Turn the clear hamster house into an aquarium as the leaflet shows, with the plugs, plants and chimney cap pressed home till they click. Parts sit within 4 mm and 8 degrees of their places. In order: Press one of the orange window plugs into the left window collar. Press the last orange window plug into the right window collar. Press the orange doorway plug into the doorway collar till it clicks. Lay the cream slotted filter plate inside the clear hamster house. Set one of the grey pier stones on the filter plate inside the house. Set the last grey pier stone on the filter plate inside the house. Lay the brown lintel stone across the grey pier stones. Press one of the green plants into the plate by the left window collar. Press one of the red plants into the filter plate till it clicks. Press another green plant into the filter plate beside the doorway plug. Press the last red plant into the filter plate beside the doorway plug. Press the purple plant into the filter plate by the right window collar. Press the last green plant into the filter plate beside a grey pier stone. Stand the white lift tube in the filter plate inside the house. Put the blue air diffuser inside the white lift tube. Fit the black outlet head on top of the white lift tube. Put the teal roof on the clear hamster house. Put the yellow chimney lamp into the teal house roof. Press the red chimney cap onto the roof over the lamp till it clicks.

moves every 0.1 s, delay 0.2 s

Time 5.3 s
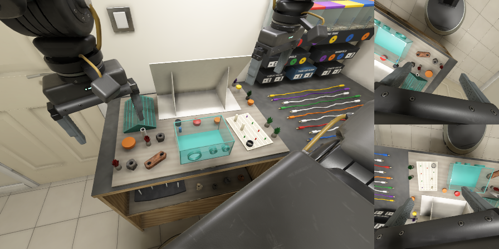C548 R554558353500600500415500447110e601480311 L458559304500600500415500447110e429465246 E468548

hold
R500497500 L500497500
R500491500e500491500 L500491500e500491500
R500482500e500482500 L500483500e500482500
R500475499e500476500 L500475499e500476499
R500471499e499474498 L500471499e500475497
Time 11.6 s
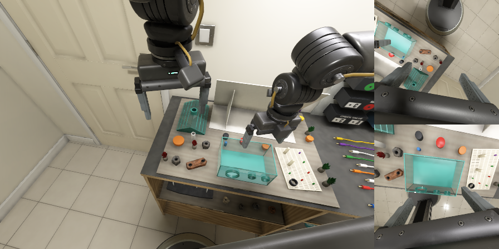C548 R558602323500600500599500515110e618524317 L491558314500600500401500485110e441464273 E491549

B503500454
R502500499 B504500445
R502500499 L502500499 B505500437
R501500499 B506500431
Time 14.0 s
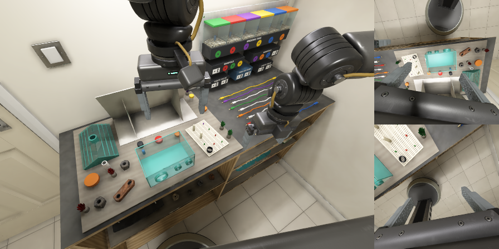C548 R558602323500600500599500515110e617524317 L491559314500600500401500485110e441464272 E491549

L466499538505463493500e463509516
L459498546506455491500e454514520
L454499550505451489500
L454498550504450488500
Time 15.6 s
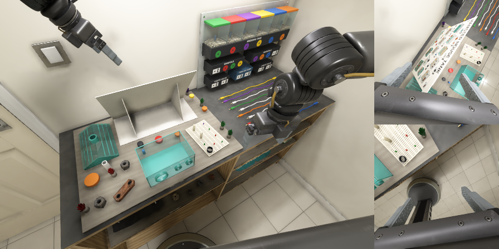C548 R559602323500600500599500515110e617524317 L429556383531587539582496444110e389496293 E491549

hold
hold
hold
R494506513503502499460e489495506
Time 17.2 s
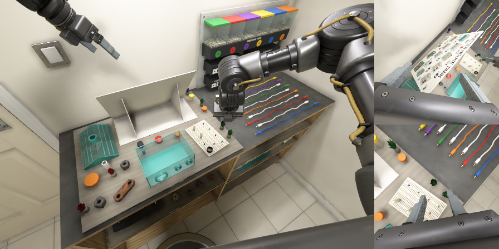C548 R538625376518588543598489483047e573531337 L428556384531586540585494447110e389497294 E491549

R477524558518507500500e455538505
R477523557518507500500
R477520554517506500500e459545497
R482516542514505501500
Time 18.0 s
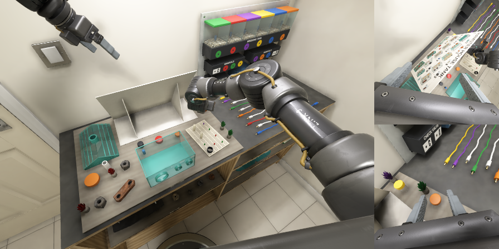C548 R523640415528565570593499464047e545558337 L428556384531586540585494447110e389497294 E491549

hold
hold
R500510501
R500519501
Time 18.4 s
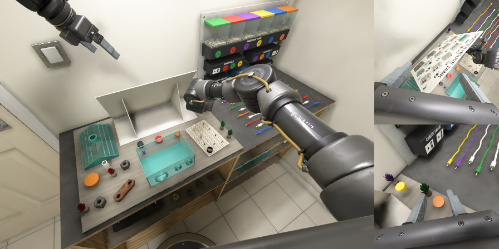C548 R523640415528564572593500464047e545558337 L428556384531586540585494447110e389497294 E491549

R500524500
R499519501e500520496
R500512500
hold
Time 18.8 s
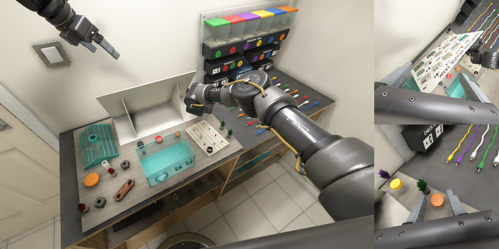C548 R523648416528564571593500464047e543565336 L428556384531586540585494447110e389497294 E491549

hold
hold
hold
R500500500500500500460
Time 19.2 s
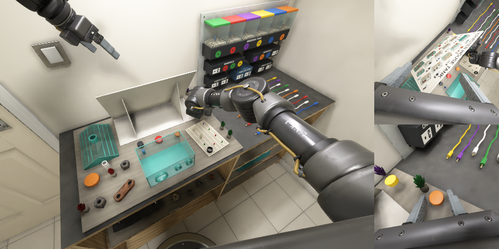C548 R523649416528564572593500464047e544567336 L428556384531586540585494447110e389497294 E491549

R500500500500500500460
R500500500500500500460
R500500499500500500460
R500500499500500500470
hold
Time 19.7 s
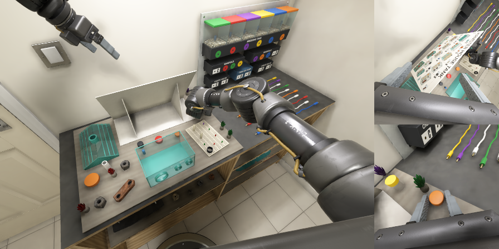C548 R523649416528564572593500464029e544567336 L428556384531586540585494447110e389497294 E491549

R500492500 L505505496499497500500
R500478500 L513514490495491500500
R501460500500501501500 L523525482492485500500
R503447497499502503500 L532534476489478501500e515501509
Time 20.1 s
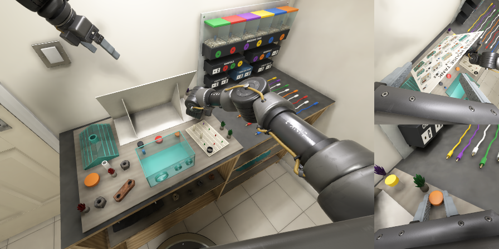C548 R523646416528564572593500464028e545564336 L430558383529587540587493452110e390497294 E491549

R508449485499506511500 L536540472488475502500
R516463466498512524500 L537544470487474502500
R524482451496519534500e574484499 L536547471487475501500
R527498443494524539500e577497493 L534548473487475501500
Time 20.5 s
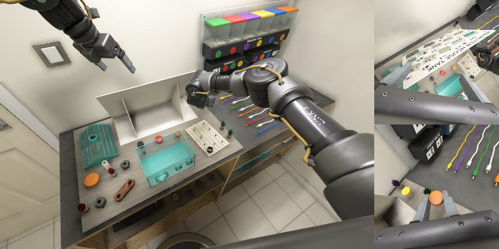C548 R525629412525567570591509459028e560550339 L442571374517592534597489479110e397499299 E491549

R527508440491527539500e573507487 L532550474486476501500
R527512439488528537500e571511482 L530552474486478500500
R524511439486530535500 L528553476487479500500
R520511437483531534500 L526555477487480501500
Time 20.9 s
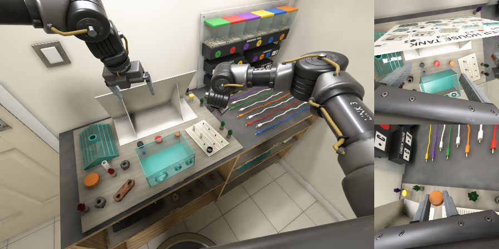C548 R536628387505582557552546428028e588551335 L456593362506598518598491518110e408508308 E491549

R513511439481531534500 L523557479489482502500
R506510442480530534500 L519559483491486502500
R497510444480530534500 L513561487494490502500
R488508448481529534500e543518465 L508560492497494501500e515541509
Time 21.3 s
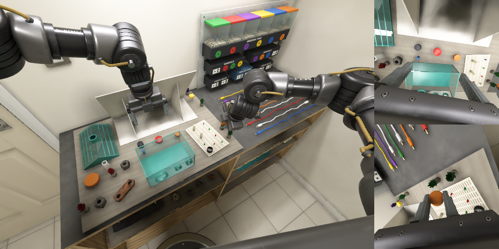C548 R542632363484591538495538408028e611557324 L466616354501600503590497543110e419524316 E491549

R479507450482528535500 L504553495e509534506
R472505452483527536500 L501541497
R467504455483526536500 L500525498500500500500
R462503458484525537500 L500511500
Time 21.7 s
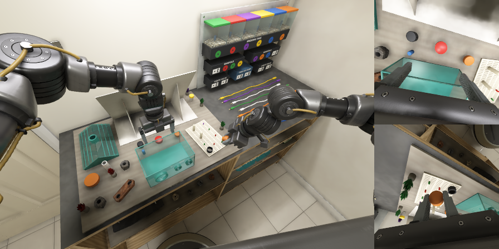C548 R535635343455584528450502414028e626566310 L468638351500600500588500548110e424538319 E491549

R457503460482523537500
R454502461479520537500 L500500500
R453501462476517536500e496544476
R452501461473514536500e489546478
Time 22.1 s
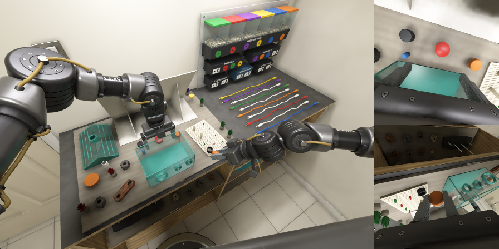C548 R518636327427562529437454438028e631581298 L468641351500600500588500548110e425540320 E491549

R454502462472510535500
R455502463471507534500
R459501474475505528500
R468500494483503518500
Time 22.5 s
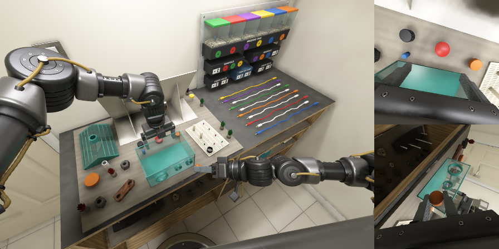C548 R500637312408532523462412472028e625599290 L468641351500600500588500548110e425540320 E491549

R480500506492501509500
R490501506
hold
R500500500
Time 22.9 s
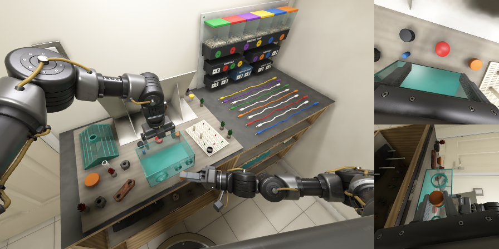C548 R491637311404519521478403488028e618607289 L468641351500600500588500548110e425540319 E491549

hold
R500499500500499500500
R500499500499496499500 L500500499
R500500500498494499500
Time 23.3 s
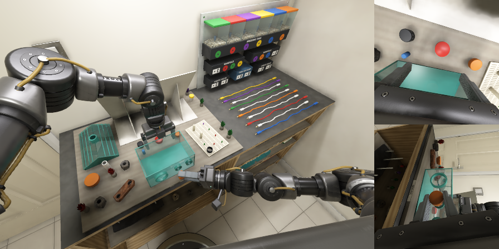C548 R491637312404519521478403487028e618607289 L468641351500600500588500548110e425540320 E491549

R498500504498494499500 L501499499
R495500508499495499500
R494499510
R495500509
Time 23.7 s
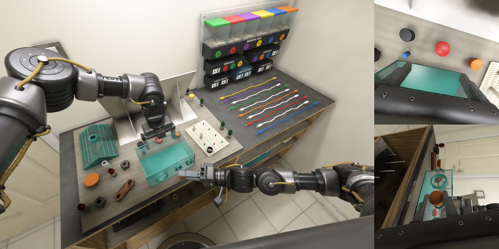C548 R490637312403521514478403488028e617605294 L468641351500600500588500548110e425540320 E491549

R495500509
R494500510
R493500511
R493500512e493498510
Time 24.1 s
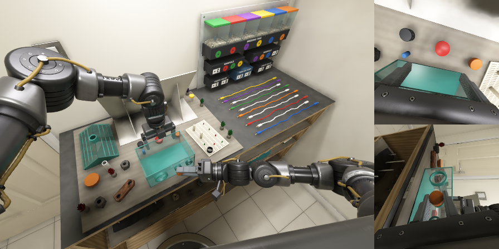C548 R488637316403521512477403487028e615605296 L468641351500600500588500548110e425540320 E491549

R492500515
R492500516
R493499515
R495499512
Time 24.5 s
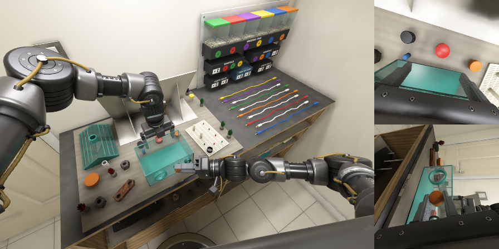C548 R486637319403521510478403487028e613604299 L467640352500600501588500548110e424540320 E491549

R498499507
R501499502
R503499497
R504499495
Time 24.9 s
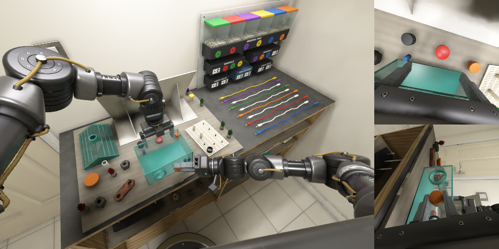C548 R486637319403521510477403487028e613604299 L467640352500600500588500548110e424540319 E491549

R502499497 L503501496
hold
hold
R500500500501501501518
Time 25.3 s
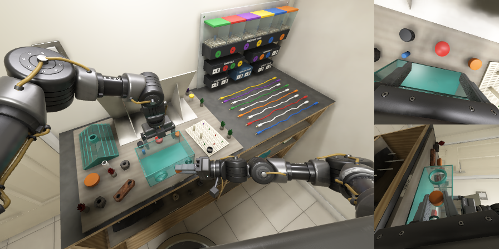C548 R487637317403522512477403488028e614604297 L468640351500600500588500548110e425540320 E491549

hold
hold
R500500500500500500500
R501500498 L500498500
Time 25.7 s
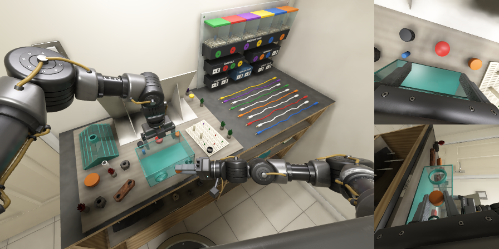C548 R487637317403521512477403488045e614604297 L468640351500600500588500548110e425540320 E491549

R507498487 L499487501
R513493475 L496473501
R512472477500499500500 L485461497
R507450488502499499500e515477508 L473458490
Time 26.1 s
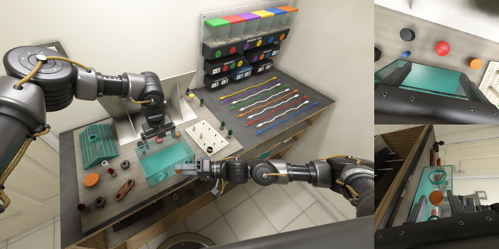C548 R490636313403521512477403488046e618604294 L468636351500600500588500548110e424537319 E491549

R501440502513496496500e508469522 L460467482
R497446511527492493500e502467528 L452480475
R495463519540488491500e497470528 L451488467
R496480522547486489500 L456489461
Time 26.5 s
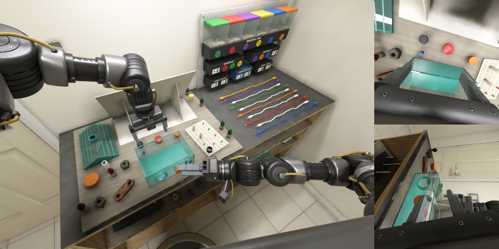C548 R491615312404524511474408470046e621593301 L454622345500600501588500548110e407526315 E491549

R497491523550484489500 L464489454
R498495523550483489500 L472489449e461488477
R497497524550481489500 L479491446e469488479
R497497524550479489500 L485492447e475489482
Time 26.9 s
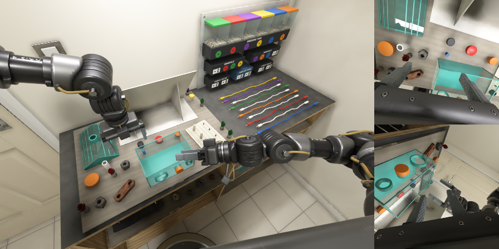C548 R490610320405531510474445421046e619585309 L440619330500600501588499548110e388522306 E491549

R497497525549477490500 L489493456
R497498524548476490500 L493495469
R497500524547476491500e487479518 L497498484
R497501523547475491500
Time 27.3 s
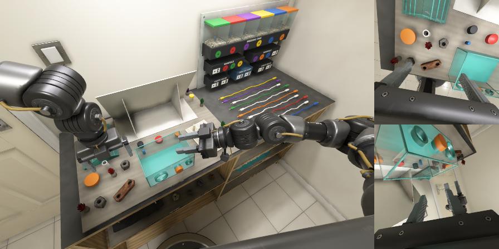C548 R489609330408539506498511401046e615578316 L434616311500600501588499548110e380518300 E491549

R497502524548474491500
R497503524547474491500
R497504524546473492500
R497505523546472492500e485481514
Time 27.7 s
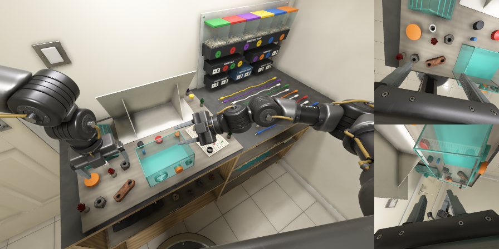C548 R488609339412548503534567434046e609570323 L433615308500600500588500548110e380518299 E491549

R498507524547471492500e484479514
R498507525546471492500
R497508525545470492500
R497509524544469492500
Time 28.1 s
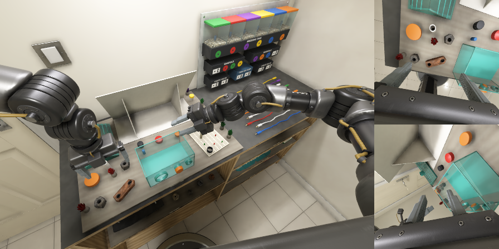C548 R487612350418557503557582511046e603562328 L433615308500600500588500548110e380518299 E491549

R497511523543467492500
R498512524542465492500
R497517524540464492500
R498525523538465492500
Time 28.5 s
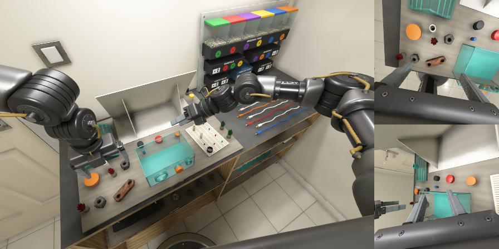C548 R485615358423563503547554570046e595556333 L433615308500600500588500548110e380518299 E491549

R498540520533469494500e473501508
R499551515525476496500
R500549508515487497500
R501538503507495498500
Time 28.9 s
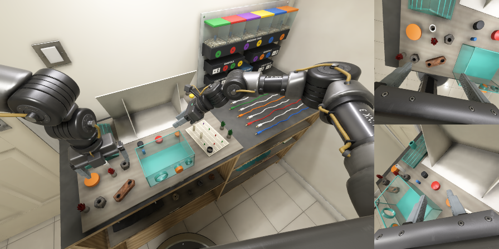C548 R485630368428570501507506600046e584557336 L433615308500600500588500548110e380518299 E491549

R500524499
hold
hold
hold
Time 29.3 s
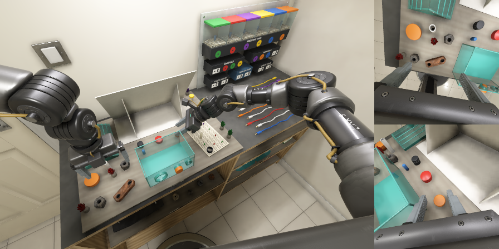C548 R485641368429571502502500600046e581562336 L433615308500600500588500548110e380518299 E491549

hold
R500500500
R500502500500500500495
R500509501
R500518502
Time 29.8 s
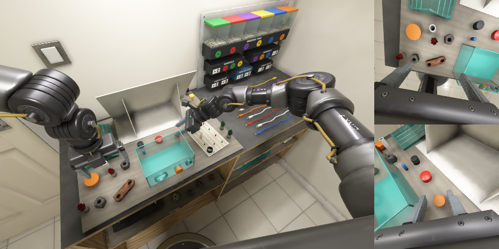C548 R484640369429571502502500600046e581562336 L433615308500600500588500548110e380518299 E491549

R500522501
R500520501
R500513500
hold
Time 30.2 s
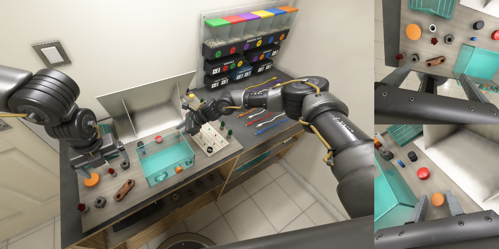C548 R484647369429571502502500600041e579567335 L433615308500600500588500548110e380518299 E491549

hold
hold
R500500500500500500460
hold
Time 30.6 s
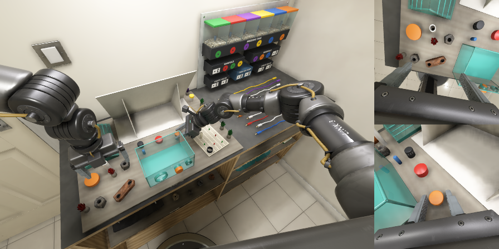C548 R484649369429571502502500600041e578568335 L433615308500600500588500548110e380518299 E491549

hold
hold
hold
hold
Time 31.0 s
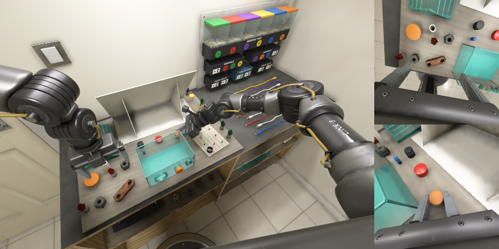C548 R484649369429571502502500600029e578568335 L433615308500600500588500548110e380518299 E491549

R500491500
R500476500
R500458500499501500500
R501443499497503501500
R502439494490510503500 L502499507
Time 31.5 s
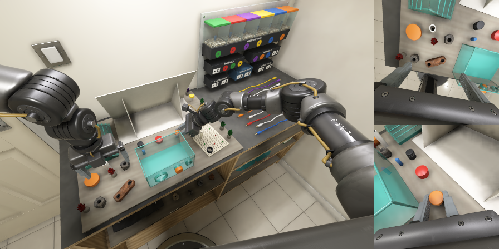C548 R484644369429571502503500600028e581563336 L433615308500600500588500548110e380518299 E491549

R504443486478522505500 L505500522
R507457480469532507500e532492491 L510500539
R508473479464537508500 L515500554
R508486478461537510500 L522500559
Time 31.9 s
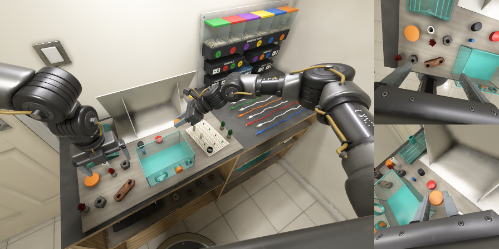C548 R486619365426567504528525592028e591554334 L435615317500600500588500548110e383519302 E491549

R508493477460537511500 L529500559e544502523
R508494477459535511500 L539500552e551501523
R508494476457533512500 L549499545
R508495476456532513500 L554506535
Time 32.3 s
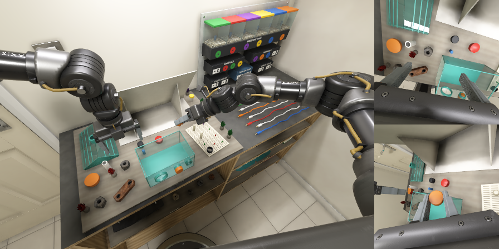C548 R489615355420560509557570543028e602561328 L446615339500600500588500548110e399520310 E491549

R508497476455530513500e521519483 L552519528
R507498477455529513500e522517482 L539536519
R507499477455528513500 L522552509
R507501476454528513500 L508554501
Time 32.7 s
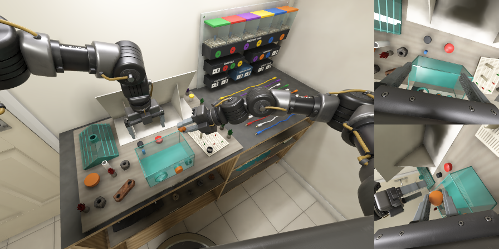C548 R491613347415552510549585479028e611569322 L464620350500600500588500548110e420527317 E491549

R507501477454527514500 L502544498
R507502477454526514500 L500528498
R508503477454526515500e516517478
R509504478454526515500
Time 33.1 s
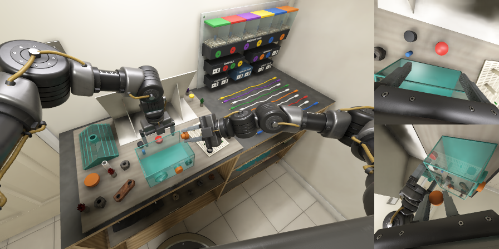C548 R495614338411543514514557419028e619578313 L468639351500600500588500548110e425540319 E491549

R508506477453525515500 L500500500
R508507477453523516500
R508508477453521518500
R508508477453520519500
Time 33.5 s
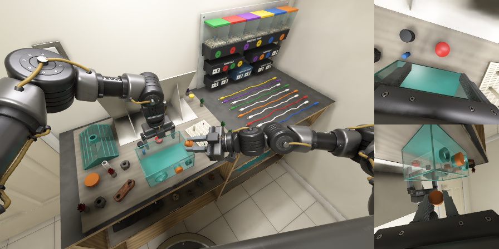C548 R498616329409535521476495403028e624585304 L468641351500600500588500548110e424541320 E491549

R508508477453518520500e510516475
R508509478453516520500
R508512477452515521500
R507523481459513519500
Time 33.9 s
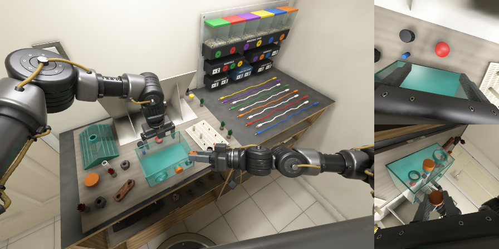C548 R502620319407525526464425444028e629591293 L468641351500600500588500548110e424541320 E491549

R504542488472509513500
R499546500484504507500
R493532512
R491515516
